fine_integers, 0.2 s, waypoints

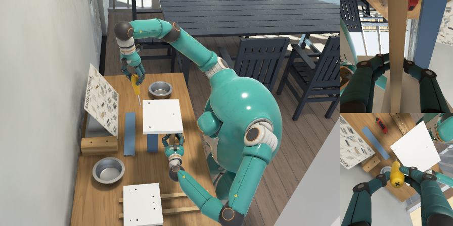R 469 -119 532, -14 -1 -99, -71 70 9, 17, tips 0 -18 144, 12 14 145, -12 19 146. L 312 -37 232, -19 -98 -2, 98 -19 3, 11, tips 0 14 145, 12 -14 146, -12 -14 146. Base. Camera 619 884 1283, -22 -70 -68, -96 27 4
46943,-11871,53201,11719,-27735,-656,1729,0,-1799,14368,1152,1403,14517,-1151,1878,14583,31240,-3709,23233,13817,10987,-13140,1107,0,1412,14478,1151,-1443,14607,-1152,-1366,14634,0,0,0

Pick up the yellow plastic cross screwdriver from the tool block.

45314,-12375,55032,10385,-28297,-411,286,0,1536,12402,1151,-1100,13300,-1152,-1216,13085,31223,-3678,23288,13817,10984,-13118,42,0,-2169,12096,1152,1576,12998,-1151,1447,13230,-8,-3,-1
